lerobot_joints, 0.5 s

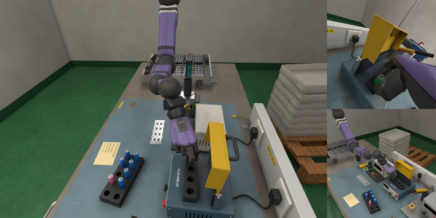R joints -2 39 68 -40 -62 26, 677 152 132, 4 14 -99, 93 35 8, 28, tips 14 27 122, 23 69 123, 6 69 122, -8 29 74, -18 31 65. Torso joints 291. Base. Camera 1115 149 643, -79 -15 -59, -15 99 -5
{"j1.pos": -2.0, "j2.pos": 39.1, "j3.pos": 67.8, "j4.pos": -39.9, "j5.pos": -62.0, "j6.pos": 26.0, "grip.pos": 30, "thumb_x.pos": 14.4, "thumb_y.pos": 26.8, "thumb_z.pos": 121.7, "index_x.pos": 23.4, "index_y.pos": 69.5, "index_z.pos": 123.0, "middle_x.pos": 5.8, "middle_y.pos": 69.4, "middle_z.pos": 122.3, "ring_x.pos": -8.2, "ring_y.pos": 29.3, "ring_z.pos": 73.8, "little_x.pos": -17.9, "little_y.pos": 31.1, "little_z.pos": 64.6, "t1.pos": 291.1, "forward.pos": 0.0, "left.pos": 0.0, "turn_left.pos": 0.0}

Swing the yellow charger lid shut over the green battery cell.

{"j1.pos": -2.4, "j2.pos": 37.1, "j3.pos": 81.5, "j4.pos": -37.0, "j5.pos": -63.3, "j6.pos": 15.9, "grip.pos": 30, "thumb_x.pos": 14.5, "thumb_y.pos": 26.6, "thumb_z.pos": 121.8, "index_x.pos": 23.4, "index_y.pos": 69.6, "index_z.pos": 123.0, "middle_x.pos": 5.8, "middle_y.pos": 70.2, "middle_z.pos": 122.2, "ring_x.pos": -9.2, "ring_y.pos": 31.3, "ring_z.pos": 77.8, "little_x.pos": -17.9, "little_y.pos": 32.1, "little_z.pos": 70.6, "t1.pos": 291.1, "forward.pos": 0.0, "left.pos": 0.2, "turn_left.pos": 0.0}
